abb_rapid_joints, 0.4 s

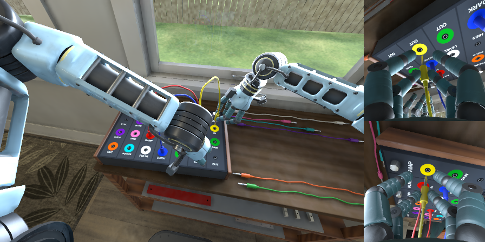R joints 92 33 -91 82 -74 75 33, 536 -70 132, -1 36 -93, -97 -23 -8, 29, tips 19 -25 131, 19 21 131, -19 12 134, -19 -12 133. L joints 122 22 -112 129 -95 66 169, 376 18 132, 37 -6 -93, 45 88 12, 23, tips 19 20 131, 19 -20 131, -19 -12 133, -19 12 133. Torso joints 598. Base. Camera 132 13 536, 66 12 -75, 18 -98 0
T_ROB_R: MoveAbsJ [92.3,32.8,-90.8,82.2,-73.9,75.2,33.3], vmax, fine, tool0;
T_ROB_R: g_MoveTo 29.4;
T_ROB_R: Set_thumb [18.6,-24.6,131.3];
T_ROB_R: Set_index [18.6,20.9,130.8];
T_ROB_R: Set_middle [-18.6,12.4,133.8];
T_ROB_R: Set_ring [-18.6,-12.3,133.4];
T_ROB_L: MoveAbsJ [121.8,21.6,-112.2,128.9,-95.3,66.5,168.8], vmax, fine, tool0;
T_ROB_L: g_MoveTo 23.2;
T_ROB_L: Set_thumb [18.6,19.5,131.3];
T_ROB_L: Set_index [18.6,-19.9,131.2];
T_ROB_L: Set_middle [-18.6,-12.4,133.4];
T_ROB_L: Set_ring [-18.6,12.3,133.4];
Set_torso [597.7];
Set_base [0.0,0.0,0.0];

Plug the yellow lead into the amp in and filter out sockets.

T_ROB_R: MoveAbsJ [91.6,33.0,-91.2,82.5,-74.5,74.2,33.2], vmax, fine, tool0;
T_ROB_R: g_MoveTo 29.2;
T_ROB_R: Set_index [18.6,20.5,130.8];
T_ROB_R: Set_middle [-18.6,-0.3,128.7];
T_ROB_R: Set_ring [-18.6,-0.2,128.6];
T_ROB_L: MoveAbsJ [120.9,21.3,-113.2,129.1,-97.1,65.7,170.0], vmax, fine, tool0;
T_ROB_L: Set_thumb [18.6,19.8,131.3];
T_ROB_L: Set_index [18.6,-20.2,131.1];
T_ROB_L: Set_middle [-18.6,2.7,126.9];
T_ROB_L: Set_ring [-18.6,-2.6,127.7];
Set_base [0.0,-0.3,0.0];
